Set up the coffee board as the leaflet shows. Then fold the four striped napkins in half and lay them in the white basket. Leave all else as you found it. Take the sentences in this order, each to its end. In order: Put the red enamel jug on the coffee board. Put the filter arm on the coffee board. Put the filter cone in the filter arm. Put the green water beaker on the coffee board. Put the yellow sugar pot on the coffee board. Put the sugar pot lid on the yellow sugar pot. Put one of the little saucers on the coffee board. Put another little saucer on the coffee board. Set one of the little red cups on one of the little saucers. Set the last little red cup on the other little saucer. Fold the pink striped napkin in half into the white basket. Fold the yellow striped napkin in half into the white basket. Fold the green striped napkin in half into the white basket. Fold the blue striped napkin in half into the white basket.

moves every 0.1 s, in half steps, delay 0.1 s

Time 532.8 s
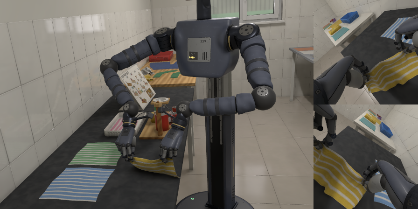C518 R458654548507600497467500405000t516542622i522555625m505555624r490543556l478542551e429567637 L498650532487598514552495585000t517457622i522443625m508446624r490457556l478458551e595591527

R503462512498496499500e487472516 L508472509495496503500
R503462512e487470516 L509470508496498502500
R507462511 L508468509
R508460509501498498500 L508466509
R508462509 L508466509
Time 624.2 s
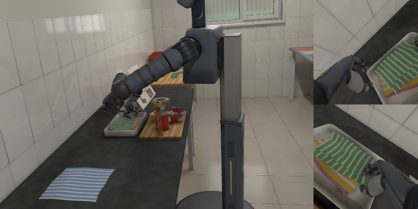C518 R444670724519595476402520500027t515526624i524567625m507568625r491540566l479539559e520574761 L422641667510599497595489470040t515480624i524426625m507426625r490460566l479461559e452586581

R501484502 L501498497501502502500
R502476499t500499500i500501500e503480508 L503496497501504502500t500502500i500498500m500498500
R503468497e503474509 L503494497501504502500
R503462497501502502500t500498500i500502500m499502500 L503494495503504503500t500502500i500498500m500498500
R503458495503502503500 L503494495503506503500
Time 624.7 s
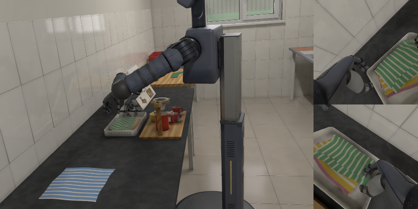C518 R444665725519595476402520500028t515525624i524568625m507568625r491540566l479539559e520570763 L423640667509600497594490468043t515482624i524424625m507424625r490460566l479461559e452585580

R503456491506502504500t500497500i500503500m500503500 L505494496503506503500t500502500i500498500m500498500
R504456488508502506500 L503494497503506503500m500499500
R504456488509502508500t501496500i500503500m500504500 L503494495503506501500t500502500i500498500m500498500
R503458484509504508500 L503494495501508502500t500502500
R503460482509506508500t500497500i500503500m500503500 L504492494501508504500t500503500i500498500m500498500
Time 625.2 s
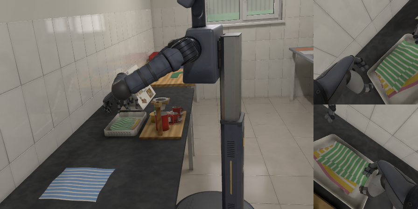C518 R445653722514597481401515503036t515522624i524572625m506572625r491540566l479539559e523564766 L423639666506600499593494463048t515484624i524421625m507421625r490460566l479461559e452585576

R503464482509510508500t500496500i500504500m500503500 L504492494503506503500t500502500
R499466484511510507500m500503500e498490501 L503494495503506503500t500502500i500498500m500498500
R499468484511510507500t500496500i500504500m500504500e493488498 L503494497503506503500
R498466482509510508500t500497500 L505494496503506503500t500502500i500498500m500498500
R498470482509510508500t500496500i500504500m500504500 L503494495503506501500
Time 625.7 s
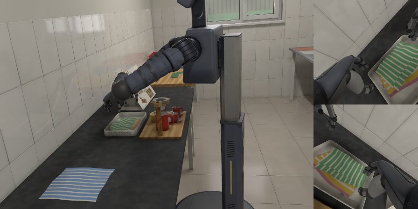C518 R445643718505599490401506513048t515516624i524578625m506578625r491540566l479539559e524561767 L424637665503600502590498457054t515487624i524419625m507419625r490460566l479461559e453584572

R499472484508510506500 L503494495501506502500t500502500
R500476487508508504500t500496500i500503500m500503500 L503496497501506502500i500499500
R499480490506506504500i500503500m500503500 L503496497503504501500
R498486494503504503500i500502500m500502500
R501492496503504501500
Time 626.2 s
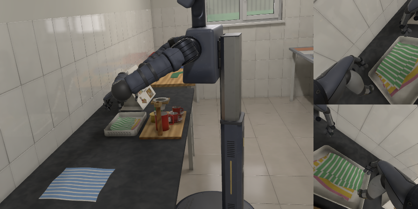C518 R444637715500600496402501520057t515511624i524582626m506582625r491540566l479539559e522561766 L425636664502600503588500453057t515489624i524417625m507418625r490460566l479461559e453583570

L500500500500502500500
hold
R500500500
hold
hold
B500500503
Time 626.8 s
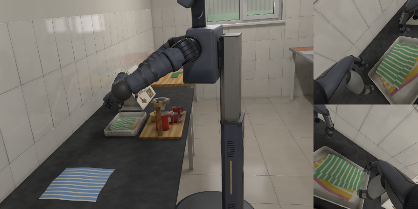C518 R444636714499600497402500522058t515511624i524583626m506583625r491540566l479539559e522561766 L425636664502600503588500452057t515489624i524417625m507418625r490460566l479461559e454583569

B500500508
B500500515
B500500522
R499500496 B500500528
B500500534
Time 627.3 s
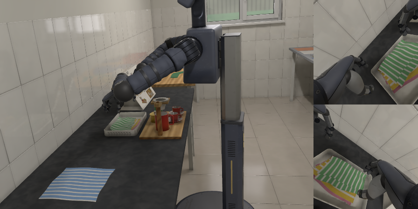C518 R440636709499600497402500517058t515511624i524583625m506583625r491540566l479539559e517561764 L424636657502600503590500456057t515489624i524417625m507418625r490460566l479461559e456583565

L499500498 B500500539
B500500544
L502500498500498500500 B500500550
B500500555
B500500560
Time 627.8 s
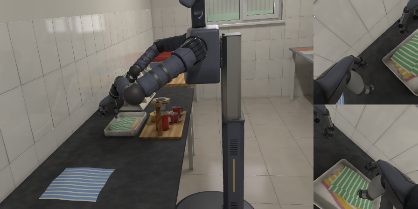C518 R431636688500600496400500501058t515511624i524583625m506583625r491540566l479539559e498561756 L423636634501600503596500472057t515489624i524417625m507418625r490460566l479461559e468583550

R500498498 B500500563
L500500498 B500500568
R500500498 B500500572
B500500575
R500500498500498500500 B500500578
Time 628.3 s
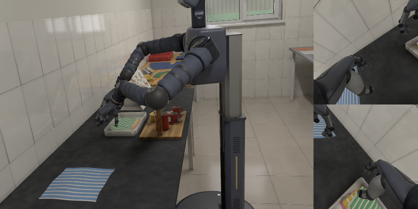C518 R422636654501600497403500477058t515511624i524583625m506583625r491540566l479539559e472561737 L428636600500600504600500496057t515489624i524417625m507418625r490460566l479461559e492583530

B500500581
L502498500 B500500583
B500500585
B500500586
B500500587
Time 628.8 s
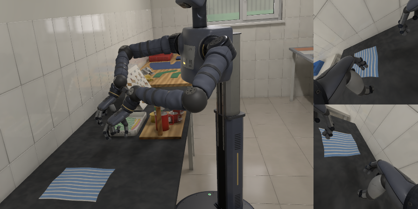C518 R425636606502600497416500445058t515511624i524583625m506583625r491540566l479539559e442561698 L448636557499600503595500530057t515489624i524417625m507418625r490460566l479461559e536583512

B500500588
B500500588
B500500587
B500500586
B500500585
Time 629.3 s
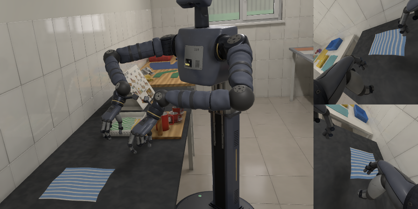C518 R440636568503600498436500423058t515511624i524583626m506583625r491540566l479539559e431561665 L476636528498600503583500556057t515489624i524417625m507418625r490460566l479461559e569583510

B500500584
B500500581
B500500578
B500500575
B500500572
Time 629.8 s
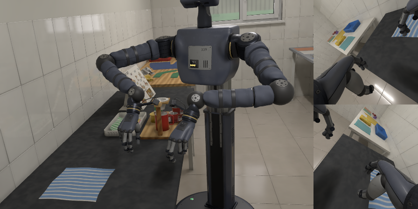C518 R466636535503600499462500408058t515511624i524583625m506583625r491540566l479539559e429561625 L513636507497600502563500578057t515489624i524417625m507418625r490460566l479461559e607583518

B500500568
B500500564
B500500559
B500500554
R499500502 L498500501 B500500549
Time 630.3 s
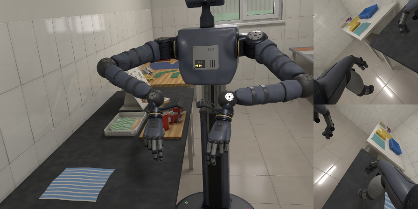C518 R496636514503600500486500401058t515511624i524583625m506583625r491540566l479539559e438561587 L548636499497600502540500591057t515489624i524417625m507418625r490460566l479461559e639583535

B500500544
B500500538
R498498500 B500500533
B500500527
L498500500 B500500521
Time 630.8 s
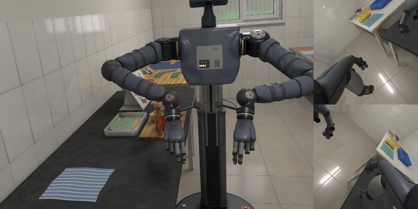C518 R512636507503600500499500400058t515511624i524583625m506583625r491540566l479539559e445561573 L566636498496600501528500596057t515489624i524417625m507418625r490460566l479461559e651583545

R498500500 B500500514
R496500502500502500500 L496500500 B500500508
B502500503
B509500500
B521500500
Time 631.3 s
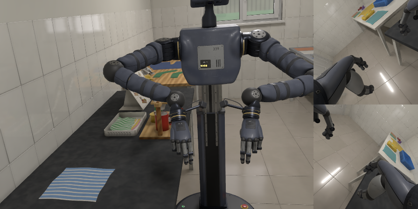C518 R517635505503600500502500400058t515511624i524583625m506583625r491540566l479539559e448561568 L570636498496600501525500597057t515489624i524417625m507418625r490460566l479461559e655583549

R500504494 L502502496 B533500500
B544500500
B553500500
L498502496500502500500 B560500501
B563500501
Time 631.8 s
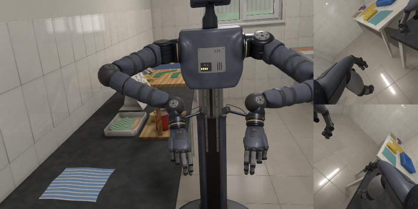C518 R514636483503600500502500400058t515511624i524583625m506583625r491540566l479539559e446561549 L568636477496600501525500597057t515489624i524417625m507418625r490460566l479461559e653583531

B564500501
B563500501
B559500501
B552500501
B544500501
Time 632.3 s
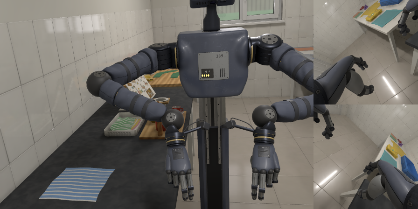C518 R511636447503600500503500400058t515511624i524583625m506583625r491540566l479539559e442561510 L564636441497600501525500597057t515489624i524417625m507418625r490460566l479461559e649583493

B533500501
B521500500
hold
B502500496
B499500489
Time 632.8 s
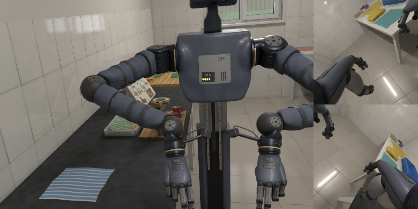C518 R510636437503600500503500400058t515511624i524583625m506583625r491540566l479539559e441561500 L563636431497600501525500597057t515489624i524417625m507418625r490460566l479461559e648583483

B500500480
B500500471
B500500463
R496500500 B500500456
L498498502 B500500450
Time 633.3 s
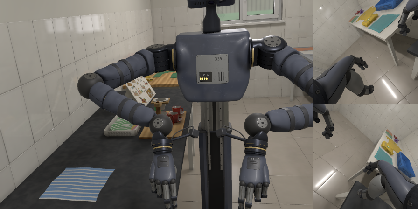C518 R497636442503600500493500400058t515511624i524583625m506583625r491540566l479539559e435561510 L550636431496600501534500594057t515489624i524417625m507418625r490460566l479461559e641583476

L498498502 B500500444
L498500500 B500500438
B500500432
R498500501 L498500501 B500500427
B500500423
